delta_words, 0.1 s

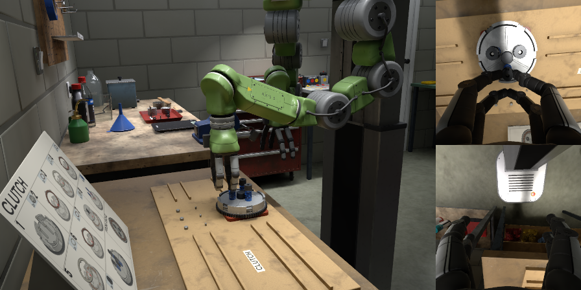R 197 374 1284, 0 100 0, 38 0 -93, 126, tips 18 -74 147, 18 74 147, -18 74 147, -18 -74 147. L 4 343 883, 0 100 0, 19 0 -98, 12, tips 19 12 146, 18 -16 145, -18 -6 144, -18 3 144. Base. Camera 430, -1 26 97, 100 4 0

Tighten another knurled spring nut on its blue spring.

R right 0 tipaway 0 L up 1 away 3 cw 6 close 12t499472483i501539476m500532478r500468477 B500500500
